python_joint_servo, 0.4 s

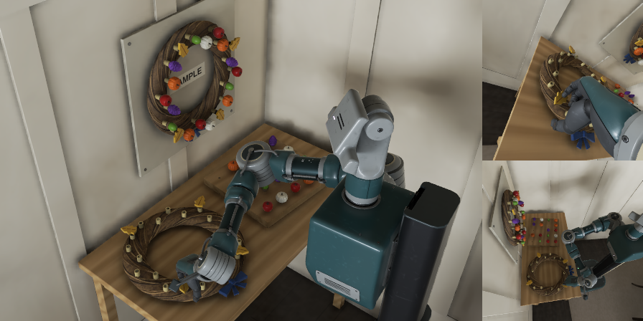R joints 76 -2 -105 103 42 -105 129, 421 143 80, 5 -1 -100, 93 -37 5, 35, tips 15 12 124, 14 82 125, 6 44 74, -10 40 66, -21 39 60. Torso joints 654. Base. Camera -247 903 1317, 43 -65 -62, -83 -56 0
arm.servo_j([1.331, -0.039, -1.834, 1.791, 0.735, -1.834, 2.252])
arm.gripper.move(0.035)
arm.move_thumb(0.015, 0.012, 0.124)
arm.move_index(0.014, 0.082, 0.125)
arm.move_middle(0.006, 0.044, 0.074)
arm.move_ring(-0.010, 0.040, 0.066)
arm.move_little(-0.021, 0.039, 0.060)
torso.move(0.654)
base.move(0.000, 0.000, 0.000)

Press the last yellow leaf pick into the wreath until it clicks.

arm.servo_j([1.334, -0.029, -1.813, 1.796, 0.761, -1.830, 2.233])
arm.gripper.move(0.030)
arm.move_thumb(0.015, 0.018, 0.124)
arm.move_index(0.016, 0.076, 0.126)
arm.move_middle(0.006, 0.044, 0.073)
torso.move(0.653)
